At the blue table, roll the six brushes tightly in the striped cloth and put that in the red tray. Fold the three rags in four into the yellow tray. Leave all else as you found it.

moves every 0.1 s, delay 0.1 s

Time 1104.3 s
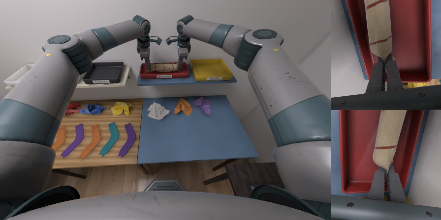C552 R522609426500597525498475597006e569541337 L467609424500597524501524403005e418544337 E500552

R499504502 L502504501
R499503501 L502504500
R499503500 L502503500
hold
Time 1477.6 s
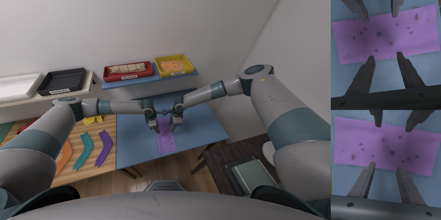C552 R507684349483598497484500599047e584567334 L483684345517599503515500401049e393594320 E500552

L500499499
hold
R500504498 L500505499
R500518497 L501519497
R500532496500499500500 L501532496500499500500
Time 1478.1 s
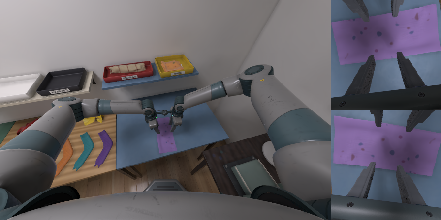C552 R507685349483598497484500599047e585567334 L483685345517599503515500401049e393595320 E500552

R500539496 L501538496
R500535497 L501535497e509517495
R500525497e497527494 L501526497
R500516498e500522494 L500516499
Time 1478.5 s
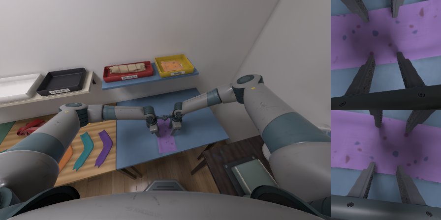C552 R507698348483598496483501599047e582577333 L483698344517599502516500401049e396601318 E500552

R501509499e502515495 L500509498
R500505499 L500505499
L500502499500500500497
L500500499500500500496
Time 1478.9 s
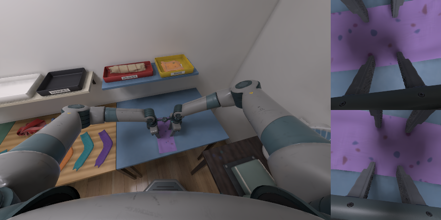C552 R507701348483598497483500599047e582582331 L483701344517599503516500401048e397603317 E500552

hold
L500499499500500500503
hold
hold
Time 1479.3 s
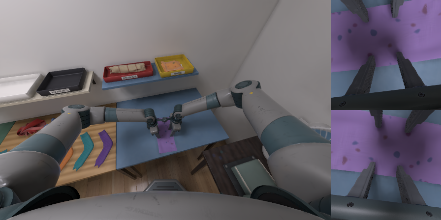C552 R507701348483598497484500599047e582582331 L483702344517599503516500401048e397604317 E500552

hold
R500501498500499500495 L500499499500500500494
R501501498500499500490 L500499499500500500490
R501501497 L501499498
R501501496500500500495 L501499497500500500494
